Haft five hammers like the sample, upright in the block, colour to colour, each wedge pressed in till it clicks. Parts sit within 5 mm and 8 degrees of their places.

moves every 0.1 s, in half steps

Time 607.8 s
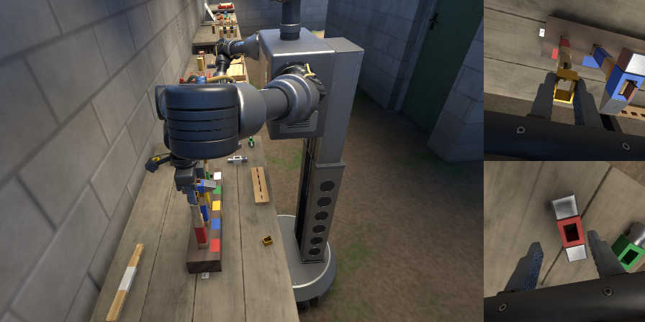C536 R480690562501600500573499569056e477588615 L463632385500600500494500600022e488543333

R515516514
hold
hold
hold
R500500500
R500506500 L500502500
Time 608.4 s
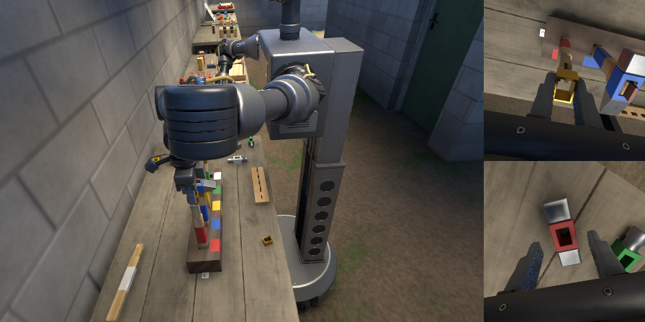C536 R482693564500600500572500570056e480589617 L463632385500600500494500600022e488543333

R501516498500498500500 L500508500
R501530498 L500516500
R500544500 L498522499
R500546500 L498530499
R500538500 L500538500499500502500
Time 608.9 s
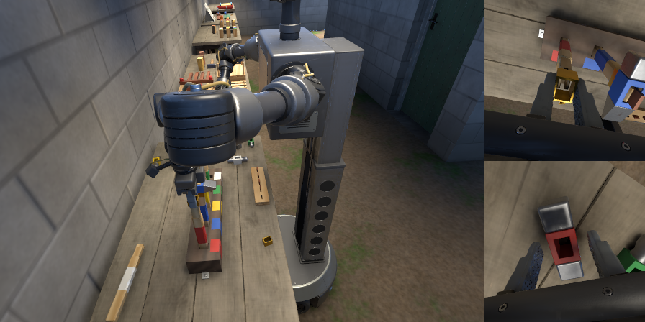C536 R482701564500600500571500570056e480594616 L462637385500600500494500600022e486546333

R501524498500500500460 L500546500
R500510500500500500460 L500552500
R500502500500500500460 L500546500
R500500500500500500460 L503534499
R500500500500500500490 L502520501
